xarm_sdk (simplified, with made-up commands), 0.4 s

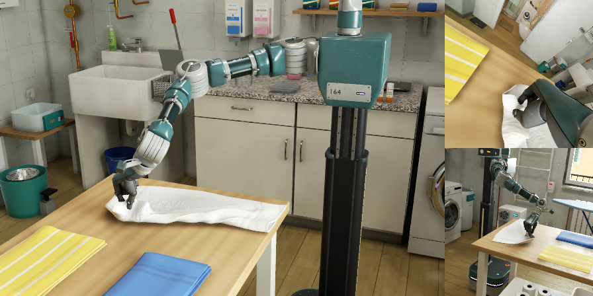R 550 -526 915, -1 -1 -100, -24 -97 1, 0, tips 15 39 123, 17 54 124, 7 45 63, -10 43 56, -22 42 51. Camera 1655 241 1566, -87 -36 -34, -38 92 -1
arm.set_servo_cartesian([550.0, -525.7, 915.5, 179.3, 0.2, -13.7])
arm.set_gripper_position(0)
arm.move_thumb(14.8, 38.6, 122.8)
arm.move_index(16.8, 54.4, 123.8)
arm.move_middle(6.5, 45.0, 62.9)
arm.move_ring(-10.2, 43.0, 56.1)
arm.move_little(-21.8, 41.7, 51.0)

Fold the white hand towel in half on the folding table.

arm.set_servo_cartesian([537.4, -530.9, 928.2, 179.3, 0.3, -13.9])
arm.move_thumb(19.8, 72.4, 104.7)
arm.move_index(22.8, 22.3, 104.7)
arm.move_middle(6.5, 45.1, 63.1)
arm.move_ring(-10.6, 42.4, 55.7)
arm.move_little(-21.3, 41.4, 51.3)
